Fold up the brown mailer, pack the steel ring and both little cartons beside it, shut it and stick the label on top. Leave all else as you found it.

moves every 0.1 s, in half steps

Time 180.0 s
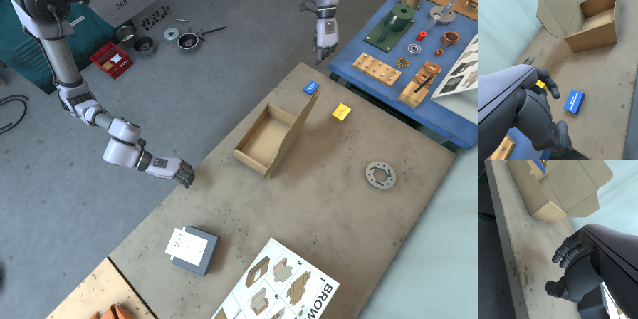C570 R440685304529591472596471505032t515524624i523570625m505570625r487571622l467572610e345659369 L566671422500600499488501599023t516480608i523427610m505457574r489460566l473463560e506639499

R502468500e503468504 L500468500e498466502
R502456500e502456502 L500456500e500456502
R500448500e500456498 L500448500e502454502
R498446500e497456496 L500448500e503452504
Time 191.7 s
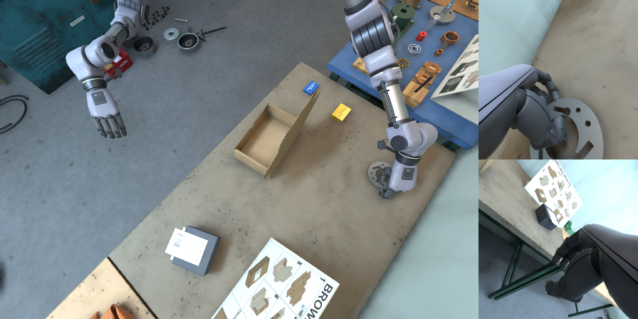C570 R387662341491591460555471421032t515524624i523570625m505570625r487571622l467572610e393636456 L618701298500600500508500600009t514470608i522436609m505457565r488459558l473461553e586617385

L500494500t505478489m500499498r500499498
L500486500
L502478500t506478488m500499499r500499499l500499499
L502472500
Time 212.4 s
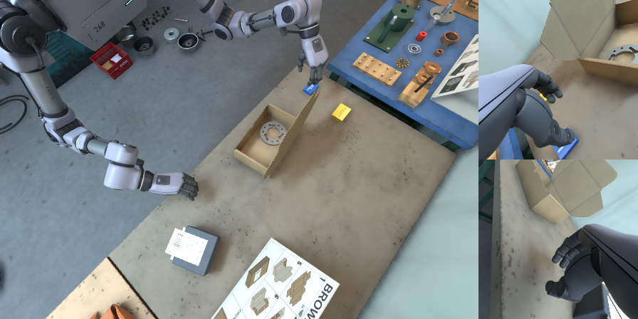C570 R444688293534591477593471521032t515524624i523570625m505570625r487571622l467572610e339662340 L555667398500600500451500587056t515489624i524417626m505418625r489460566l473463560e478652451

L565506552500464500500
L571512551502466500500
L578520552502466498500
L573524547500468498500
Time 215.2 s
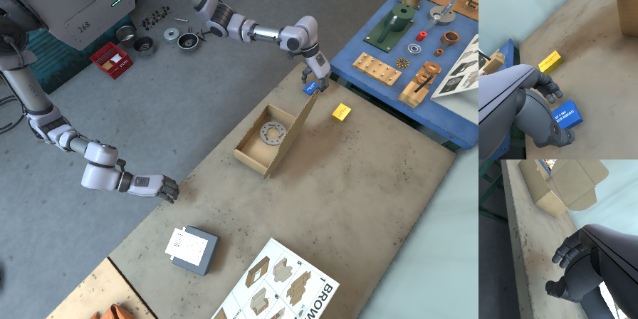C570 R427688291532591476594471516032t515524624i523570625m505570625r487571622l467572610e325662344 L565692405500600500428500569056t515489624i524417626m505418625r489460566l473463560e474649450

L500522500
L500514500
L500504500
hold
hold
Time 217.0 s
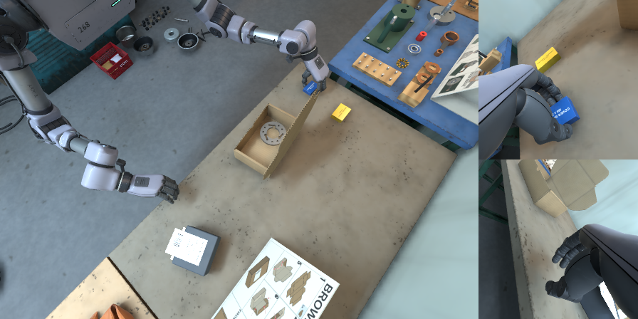C570 R427688291532591476594471516032t515524624i523570625m505570625r487571622l467572610e325662344 L565696405500600500428500569038t515481625i523428626m505428626r489460566l473463560e473650450

Lt500501500i499506500m500500499
Lt500495499i500502499m500502499
Lt501486497i500505498m500505498r500500497l500500498
Lt502478495i499508498m500509498
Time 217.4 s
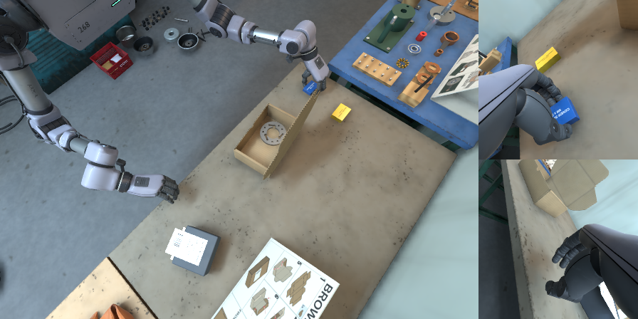C570 R427688291532591476594471516032t515524624i523570625m505570625r487571622l467572610e325662344 L565696405500600500428500569035t515480624i523429625m505429625r489460564l473463559e473650450

Lt502479495i499509498m500509497r500500497l500500497
Li499510498m500510497r500500497
Li499511498l500500498
Lr500500497l500500498
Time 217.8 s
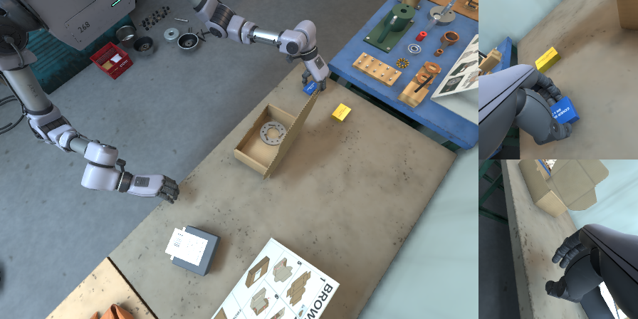C570 R427688291532591476594471516032t515524624i523570625m505570625r487571622l467572610e325662344 L565696405500600500428500569034t515479624i523429626m505429625r489460561l473463556e473650450

Lr500500497l500500498
hold
Lr500499497l500499498
hold
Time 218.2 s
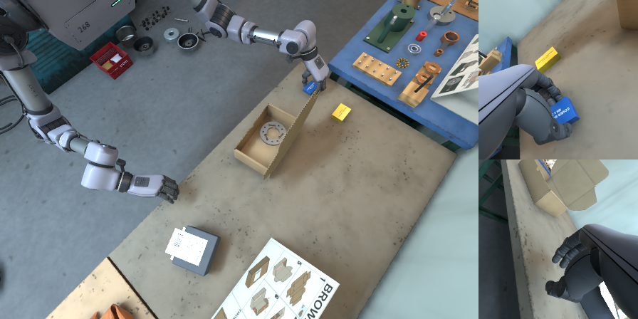C570 R427688291532591476594471516032t515524624i523570625m505570625r487571622l467572610e325662344 L565696405500600500428500569034t515479624i523429626m505429625r488459557l473462554e473650450

hold
L500490502r500499499l500499498
L500482502
L500476500
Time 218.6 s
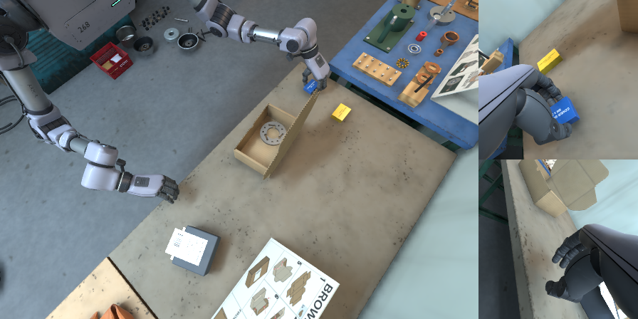C570 R427688291532591476594471516032t515524624i523570625m505570625r487571622l467572610e325662344 L565693405500600500428500569034t515479624i523429626m505429625r488458556l472461552e473650450

L500472500
L500442498r500499500l500499499
L500412498
L502396500
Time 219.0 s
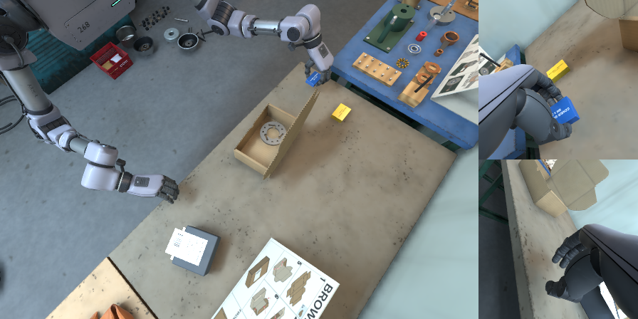C570 R427688291532591476594471517032t515524624i523570625m505570625r487571622l467572610e325662344 L565679404500600500428501569034t515479624i523429626m505429625r488457556l472460551e475648451

L502402500
L500438500
hold
hold
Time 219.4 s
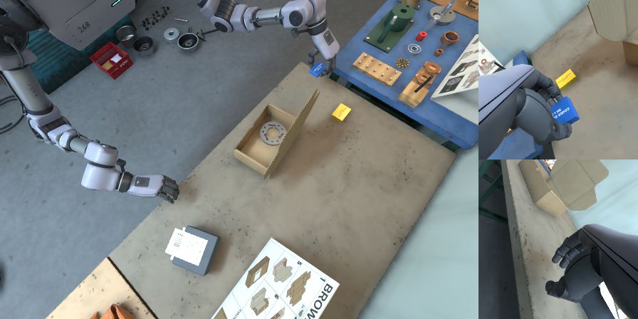C570 R427688291532591476594471517032t515524624i523570625m505570625r487571622l467572610e325662344 L565668405500600500428500569034t515479624i523429626m505429625r488457556l472460551e478646452

hold
L469500480500516500500
L438500460502532500500
L425502450500536500500
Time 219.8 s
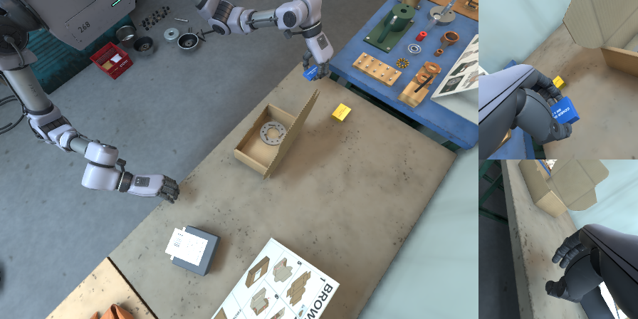C570 R427688291532591476594471516032t515524624i523570625m505570625r487571622l467572610e325662344 L557668399501600500439500579034t515479624i523429626m505429625r488457556l472460551e476648451

L426502445500538502500
L430500443500538502500
L432502441500538502500
L431504439500538502500
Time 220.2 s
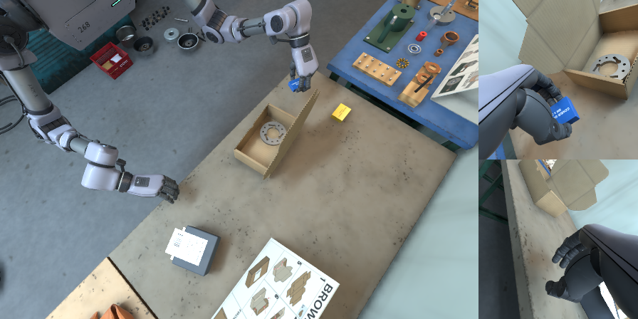C570 R427688291532591476594471516032t515524624i523570625m505570625r487571622l467572610e325662344 L544669388500600501459500591034t515479624i523429626m505429625r488457556l472460551e470652445

L431504435500538500500
L435502434498538500500
L437504434500538502500
L441504433500538502500
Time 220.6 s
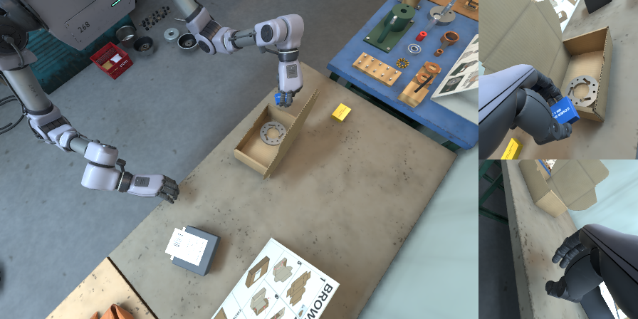C570 R427688291532591475594471516032t515524624i523570625m505570625r487571622l467572610e325662344 L528670372500600501491499600034t515479624i523429626m505429625r488457556l472460551e464653433

L442502431500538502500
L443504433500536502500
L443504433500536500500
L447502434500536500500
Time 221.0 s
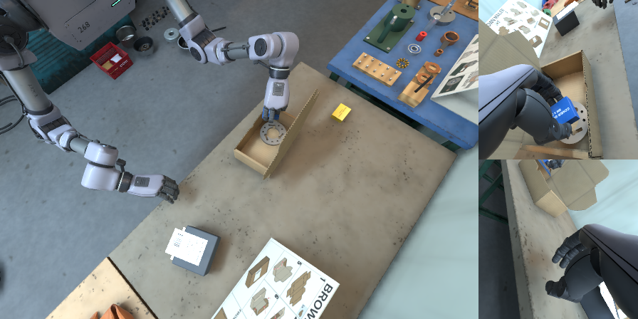C570 R427688291532591475594471516032t515524624i523570625m505570625r487571622l467572610e325662344 L515671358500600501518499598034t515479624i523429626m505429625r488457556l472460551e459650419

L451500434500538500500
L453500436500538500500
L453500438500538502500
L458498441500536502500
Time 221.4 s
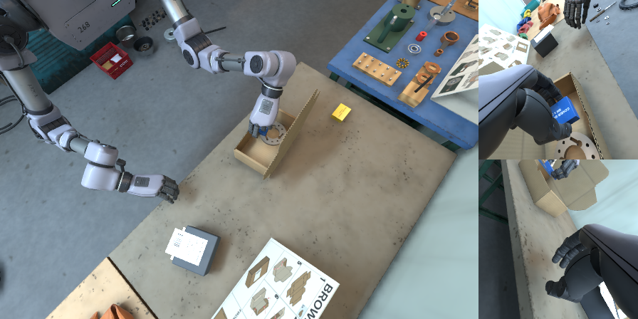C570 R427688291532591475594471516032t515524624i523570625m505570625r487571622l467572610e325662344 L505671344500600501546499589034t515479624i523429626m505429625r488457556l472460551e456644407

L462498445498534500500
L477498465498522500500
hold
L500500502500500500500
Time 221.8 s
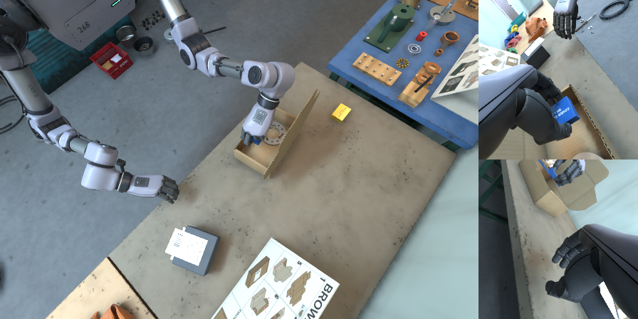C570 R427688291532591476594471516032t515524624i523570625m505570625r487571622l467572610e325662344 L501671338500600500557500582034t515479624i523429626m505429625r488457556l472460551e455639401

L500500502
L500506498
L500538498
L498574502
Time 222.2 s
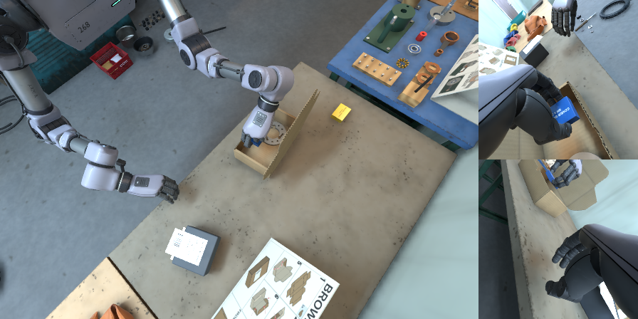C570 R427688291532591476594471516032t515524624i523570625m505570625r487571622l467572610e325662344 L501674337500600500557500582034t515479624i523429626m505429625r488457556l472460551e455640401

L498592502
L500588502
L502562500
L500534500
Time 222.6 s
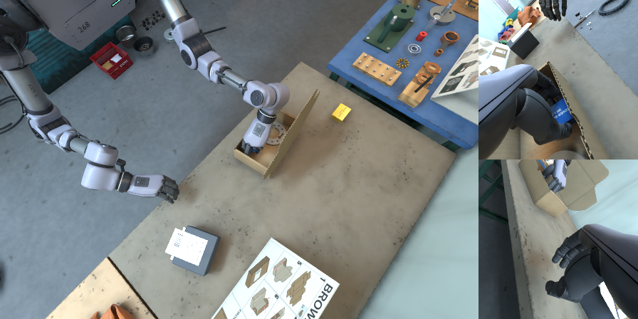C570 R427688291532591476594471516032t515524624i523570625m505570625r487571622l467572610e325662344 L501692338499600501557500582034t515479624i523429626m505429625r488457556l472460551e455642404

L500518500
L500518500
hold
L500502500
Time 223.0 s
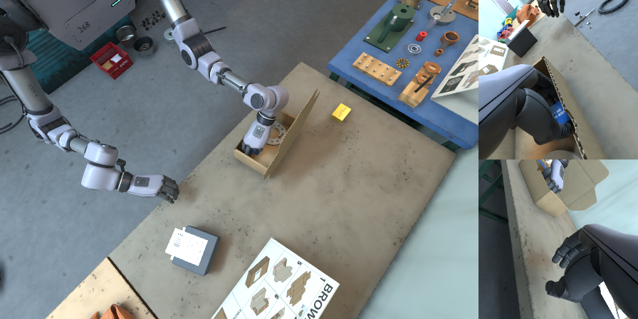C570 R427688291532591476594471516032t515524624i523570625m505570625r487571622l467572610e325662344 L501695338500600500557500582034t515479624i523429626m505429625r488457556l472460551e455642404

L500500500
hold
Lt501485497i500508498m500508497
Lt500495499i500503499m500503499
Lt500501500i500499500m500499500
hold
L500498500498500498500i500499500m500499500
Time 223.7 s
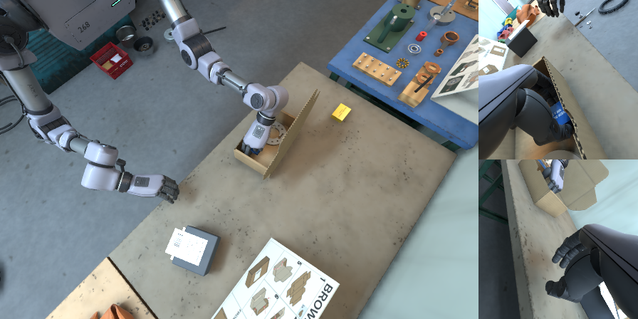C570 R427688291532591476594471516032t515524624i523570625m505570625r487571622l467572610e325662344 L501695338500600500557500582038t515481624i523428626m505428625r488457556l472460551e455642404

L500488500t501500500i500499500m500499500
L498478500500500500500t500502500i500497500m500497500
L500472498t500505500i501493500m500494500r500501503l500501502
L502468498i501495500m500495500r500501505l500501504
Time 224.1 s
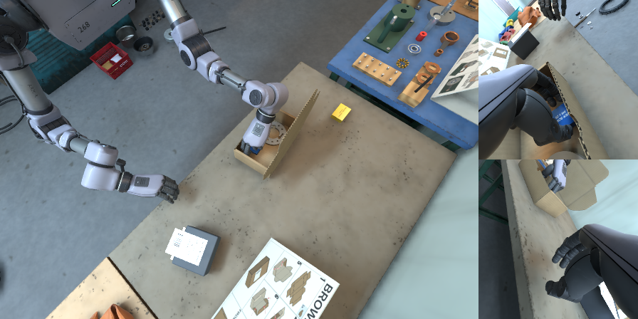C570 R427688291532591476594471516032t515524624i523570625m505570625r487571622l467572610e325662344 L501691338500600500557500582043t515483624i523425626m505425625r488457557l472460551e454643404

L502448500t500502500r500501505l500501505
L500430502t500499500r500501505l500501505
L500422500r500501505l500501504
L500424500r500501504l500501503
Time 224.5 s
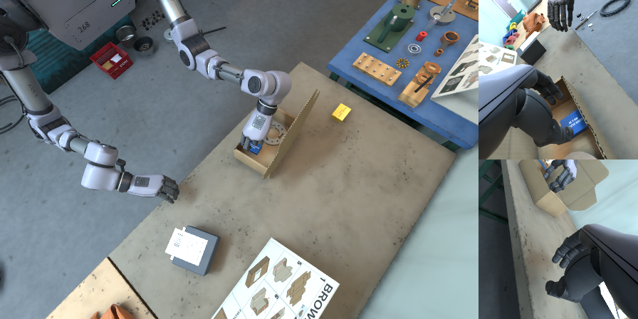C570 R427688291532591476594471517032t515524624i523570625m505570625r487571622l467572610e325662344 L501680338501600499557500582048t515485624i523422626m505422625r489459563l473462557e454641402

L500454500l500501502
hold
L498500500l500500501
hold
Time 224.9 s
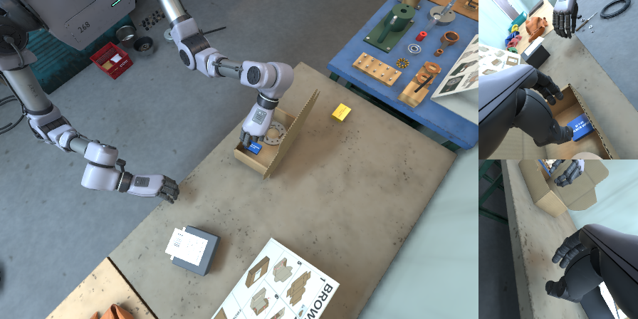C570 R427688291532591476594471517032t515524624i523570625m505570625r487571622l467572610e325662344 L501671338500600500557500582047t515484624i523422626m505422625r489460566l473463559e454640401

L505500505500498500500t500502500i500498500m500498500
L525500533498486498500t500505500i500495500m500495500
L543502565495474495500t500509500i501492500m500492500
L548502588495474495500m500493500
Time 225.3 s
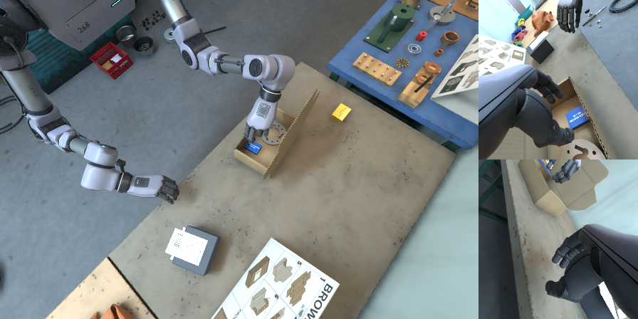C570 R427687290532591476594471517032t515524624i523570625m505570625r487571622l467572610e325662344 L506671345503600498548501588056t515489624i524417626m505417625r489460566l473462560e455645407

L541502597495480495500
L536500600495488495500
L530502603497494496500
L527502607497498496500
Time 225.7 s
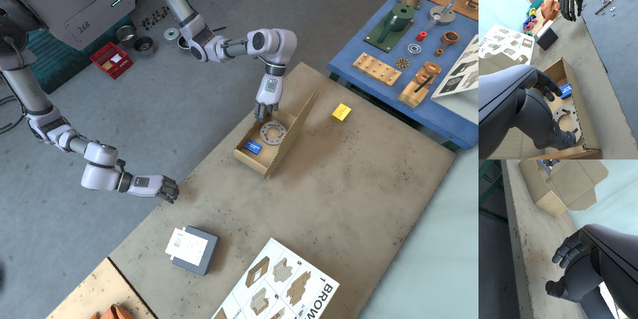C570 R427688291532591476594471517032t515524624i523570625m505570625r487571622l467572610e325662344 L514671366507600495539502592065t515493624i524414626m505413625r489460566l473462560e459654426

L524500606497502496500
L520500604497504496500
L518502605497508496500
L516502607497510496500
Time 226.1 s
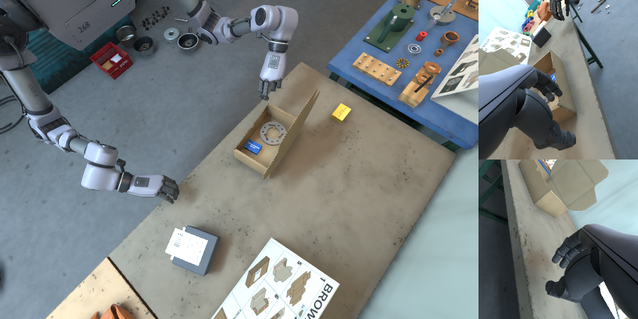C570 R427688291532591476594471517032t515524624i523570625m505570625r487571622l467572610e325662344 L518671389510599493541502591065t515493624i524414626m505413625r489460566l473462560e465656452

L517500611497512496500
L515500609497516496500
L514500607498518498500
L512500607498520498500
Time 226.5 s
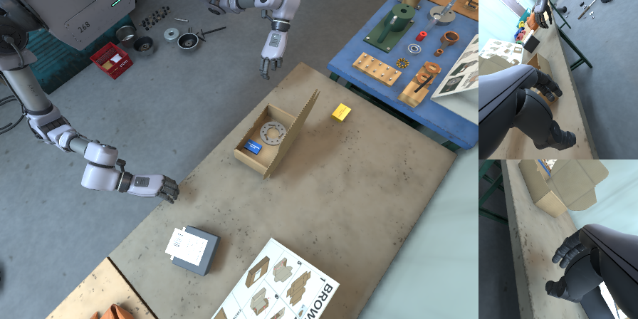C570 R427688291532591476594471517032t515524624i523570625m505570625r487571622l467572610e325662344 L521671413513599490551502586065t515493624i524414626m505413625r489460566l473462560e470646484

L512500607497522496500
L511500610497526496500
L511500610497530496500
L510498606497532496500
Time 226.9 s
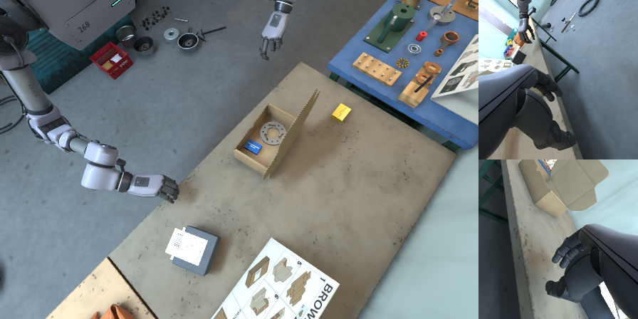C570 R427688291532591476594471517032t515524624i523570625m505570625r487571622l467572610e325662344 L523671436513598486567501574065t515493624i524414626m505413625r489460566l473462560e472626508

L508498604497534496500
L507500598498536498500
L506500592498538498500
L505498580498538498500
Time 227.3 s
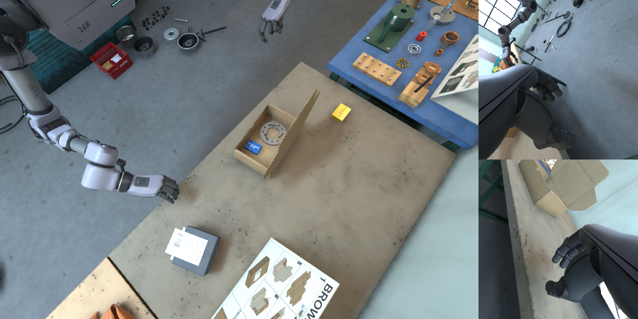C570 R427688291532591476594471517032t515524624i523570625m505570625r487571622l467572610e325662344 L525671455512597481582501557065t515493624i524414626m505413625r489460566l473462560e474609517

L504498574498538498500
L503500566498536498500
L502500558498534498500
L501500534500522500500
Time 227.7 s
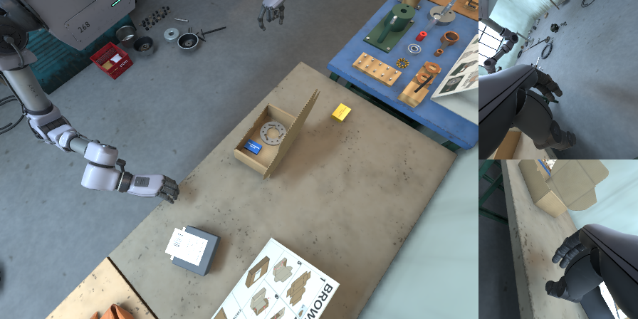C570 R427688291532591476594471517032t515524624i523570625m505570625r487571622l467572610e325662344 L525670472507596475596500529065t515493624i524414626m505413625r489460566l473462560e474606517

L499502510502508500500
hold
hold
hold
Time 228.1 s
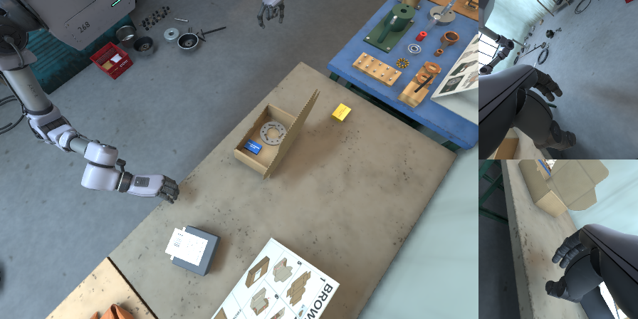C570 R427688291532591476594471516032t515524624i523570625m505570625r487571622l467572610e325662344 L525671473507597475597500526065t515493624i524414626m505413625r489460566l473462560e474607517

hold
B500502498
B500507491
B499515481
B499523470
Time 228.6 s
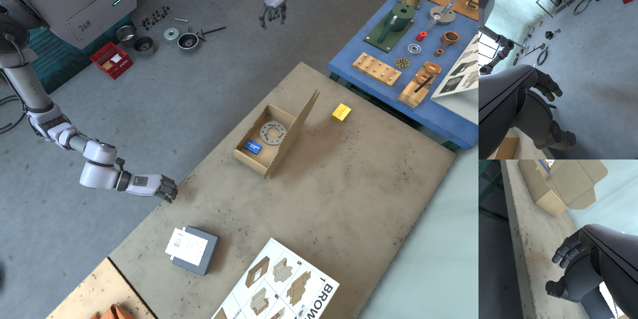C570 R425687291531591475595471514032t515524624i523570625m505570625r487571622l467572610e325662348 L528671471506597475597500523065t515493624i524414626m505413625r489460566l473462560e479607517

L503498504 B499530461
B499536452
B499543443
B499549436
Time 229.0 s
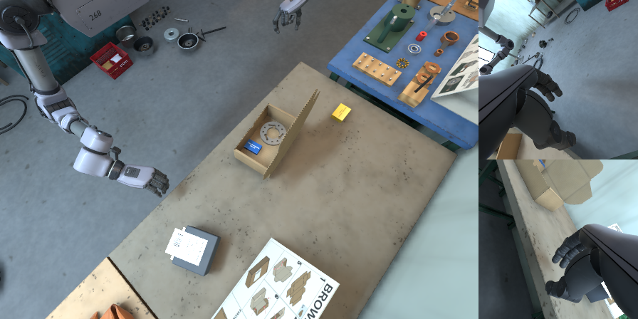C570 R418687297528591471596471503032t515524624i523570625m505570625r487571622l467572610e325662368 L541671463503597474599500512065t515493624i524414626m505413625r489460566l473462560e501607513

B500553432
B500555428
B500558424
B500560420
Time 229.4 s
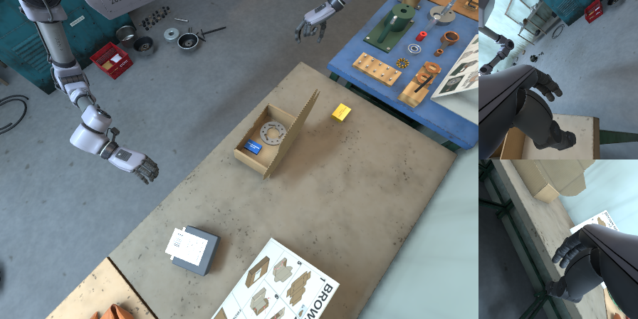C570 R405687311521591465594471480032t515524624i523570625m505570625r487571622l467572610e331662399 L565671443497597475599500487065t515493624i524414626m505413625r489460566l473462560e534607503

B500562418
B501562419
B501559424
B500557426
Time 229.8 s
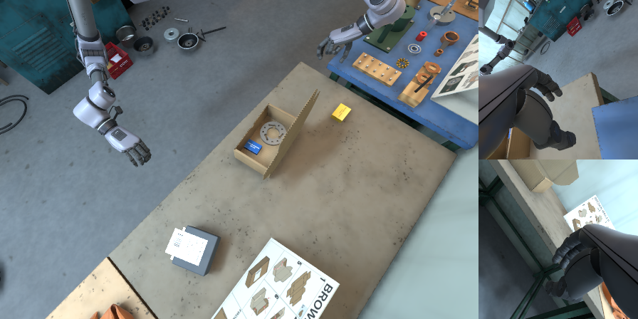C570 R397688326513591462587471460032t515524624i523570625m505570625r487571622l467572610e345662431 L581670421491597476594500466065t515493624i524414626m505413625r489460566l473462560e568608482

B499553429
B500549435
B500545440
B499539449
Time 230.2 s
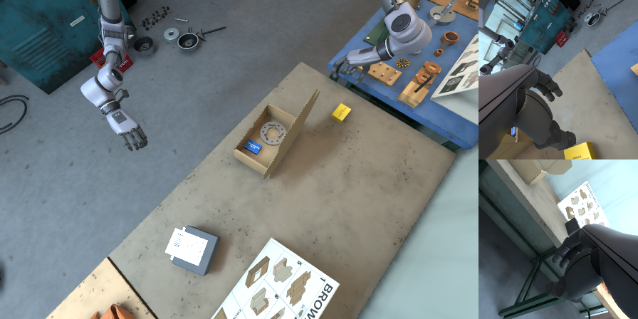C570 R392688343504591460576471441032t515524624i523570625m505570625r487571622l467572610e362662454 L593670393486597479584500446065t515493624i524414626m505413625r489460566l473462560e591608459

B499532458
B499526467
B499518476
B499510487
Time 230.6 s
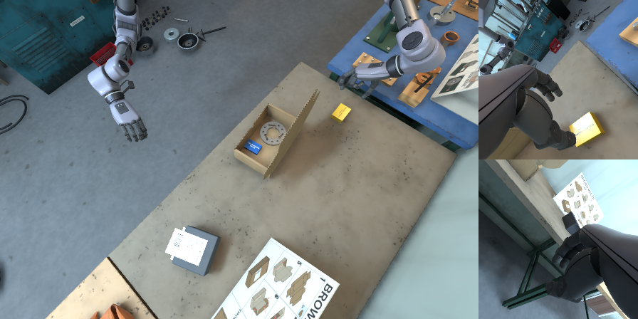C570 R391688351500591459569471434032t515524624i523570625m505570625r487571622l467572610e373662464 L596670379484597480578500437065t515493624i524414626m505413625r489460566l473462560e601607446

hold
hold
hold
hold
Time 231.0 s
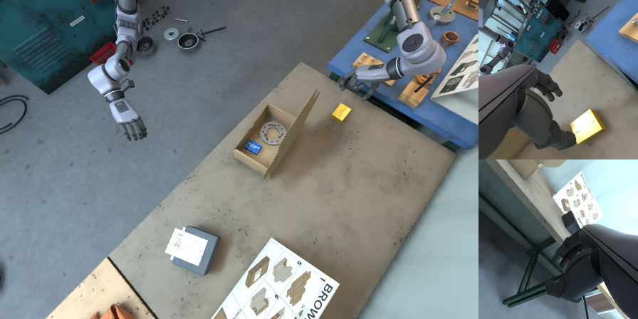C570 R391688351499591460569471433032t515524624i523570625m505570625r487571622l467572610e374662465 L596671379484597480577500437065t515493624i524414626m505413625r489460566l473462560e602607445

hold
hold
hold
L497538492500502500500
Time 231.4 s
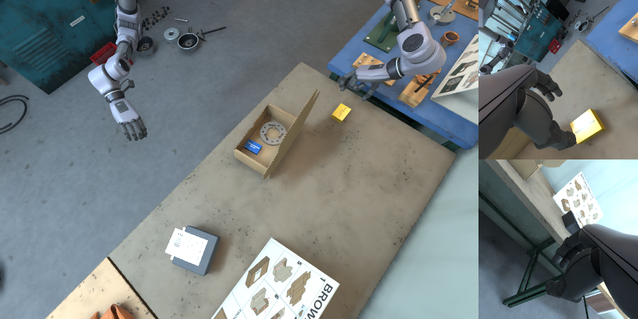C570 R391688351499591460569471433032t515524624i523570625m505570625r487571622l467572610e374662465 L596671378484597480577500437065t515493624i524414626m505413625r489460566l473462560e602607445

L494578485500504500500
L485594482500504500500
L486592484500504500500
L492566489
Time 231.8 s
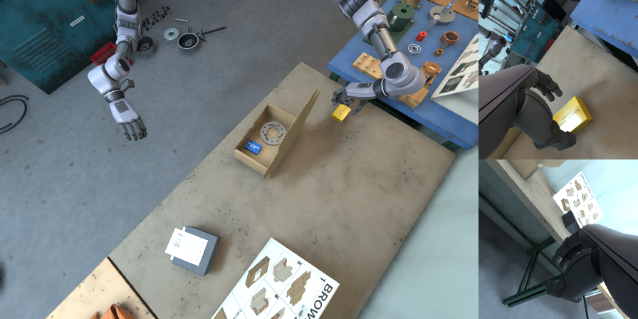C570 R391688351499591460569471433032t515524624i523570625m505570625r487571622l467572610e374662465 L594690375482596481576501434065t515493624i524414626m505413625r489460566l473462560e591628439

L497540496500502498500
L500526500
L500524500
L498514500
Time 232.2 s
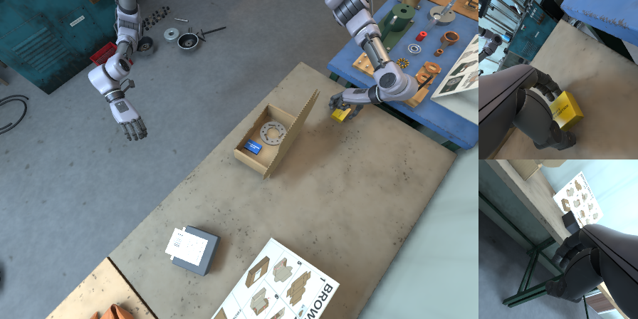C570 R391688351499591460569471433032t515524624i523570625m505570625r487571622l467572610e374662465 L594695375483597481575500434065t515493624i524413625m505413625r489460566l473462560e587633437

hold
L498504500
hold
Lt500497500i500501500m500502500
Lt500494500i500505500m500505500
Lt500494500
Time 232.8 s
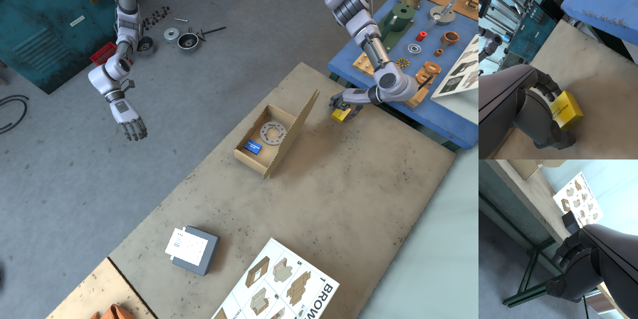C570 R391688351499591460569471433032t515524624i523570625m505570625r487571622l467572610e374662465 L594696375483597481575500434061t515491624i524413625m505415625r489460566l473462560e587634437

Lt500495500m500505500
Lt500496500i500505500m500505500
Lt500496500m500505500
Lt500496500m500505500
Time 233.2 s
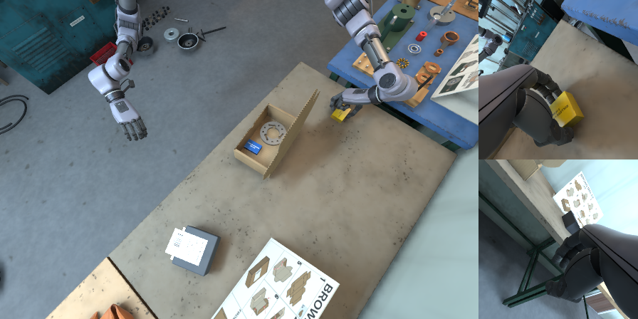C570 R391688351499591460569471433032t515524624i523570625m505570625r487571622l467572610e374662465 L594696375483597481575501434052t515485624i524415625m505421625r489460566l473462560e587634437

Lt500496500i499505500m500505500
Lt500501500m500505500
Lm500499500
Li499505500m500499500
hold
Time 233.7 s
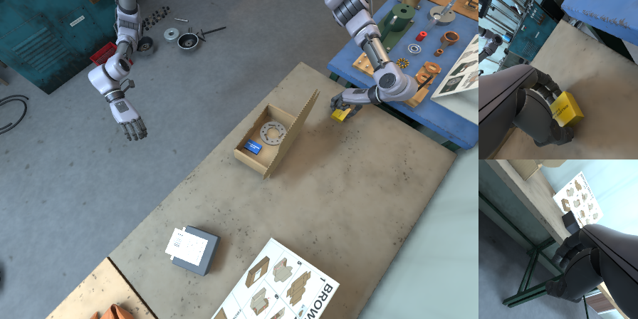C570 R391688351499591460569471433032t515524624i523570625m505570625r487571622l467572610e374662465 L594696375483597481575501434051t515486624i524416625m505423625r489460566l473462560e587634437

hold
Li500505500
hold
hold
Li500505500
hold
hold
Li500505500
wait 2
Lt500497500i500502500m500502500
Lt500489499i500506500m500506499r500500498l500500498
Lt501481497i499509499m500509497r500500497
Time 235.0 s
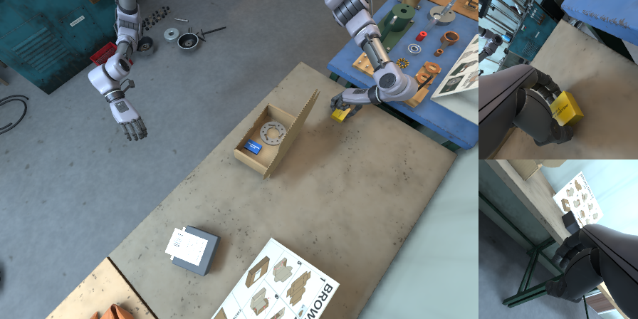C570 R391688351499591460569471433032t515524624i523570625m505570625r487571622l467572610e374662465 L594696375483597481575501434047t515483624i524418625m505424626r489459565l473462559e587634437

Lt501481496i499511499m500510497l500500497
Lt501481496i499511499m500514496r500500497
Lm500515496r500500497l500500498
Ll500500498
